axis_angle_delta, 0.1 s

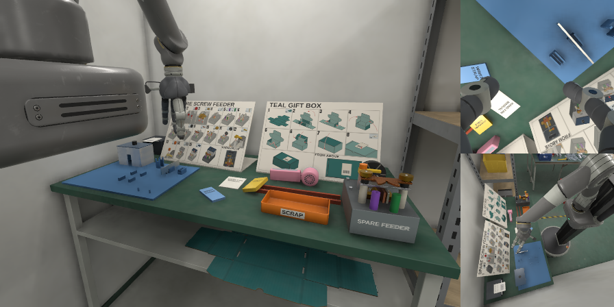R 567 180 988, 1 0 -100, 71 71 0, 77, tips 0 -58 176, 30 124 157, 0 42 178, -30 122 160. Base. Camera -99 -325 1130, 87 40 -27, 42 -91 -1

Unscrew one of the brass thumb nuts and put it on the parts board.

position: -0.6 -4.0 0.2; rotation: -0.03 0.02 -1.00 9.0; gripper: 5.8; thumb: 0.0 1.0 0.0; index: 0.0 0.1 0.0; middle: 0.0 -1.2 0.0; ring: 0.0 0.3 -0.2
base: 0.0 0.0 0.0
